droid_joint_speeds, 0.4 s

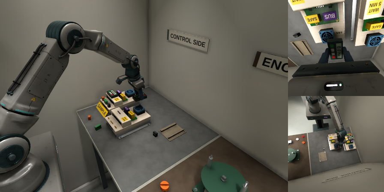R joints -26 44 -3 83 -4 42 28, 647 248 136, 22 1 -98, 0 100 1, 43. Torso joints 590. Camera 246 -512 670, 42 74 -53, 86 -50 -2

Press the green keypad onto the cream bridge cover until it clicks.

[-0.30, -0.14, -0.29, 0.22, 0.06, 0.04, 0.75, 0.70, 0.000]
